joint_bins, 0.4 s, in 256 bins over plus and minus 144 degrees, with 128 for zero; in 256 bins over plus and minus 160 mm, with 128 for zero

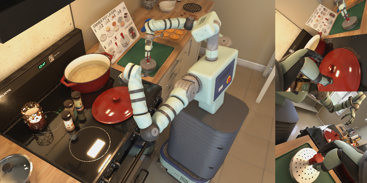R joints 98 38 -67 84 145 -86 -26, 473 35 1011, 1 0 -100, -41 91 0, 27, tips 13 18 105, 20 58 106, 5 58 106. L joints -6 78 63 125 142 -122 54, 324 419 1105, 0 0 -100, -96 28 0, 62, tips 13 -2 104, 20 -77 106, 5 -76 105. Torso joints 203. Base. Camera -320 1067 1996, 46 -53 -71, -75 -66 1

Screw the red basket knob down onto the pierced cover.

129 133 125 137 116 141 143 29 130 149 121 126 120 125 128 120 124 128 128 128 128 128 128 128 197 128 128 128 128 128 128 128 128 128 128 128 128 128
